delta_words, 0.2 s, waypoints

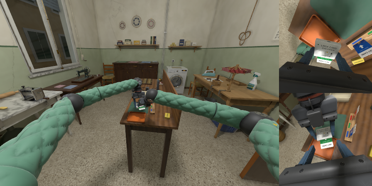R 29 417 713, -26 71 66, 93 0 37, 72. L 0 462 778, 10 97 -24, 93 0 37, 70. Camera 1382, 0 40 92, 100 0 0

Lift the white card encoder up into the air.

R left 1 down 10 away 4 L right 0 close 9
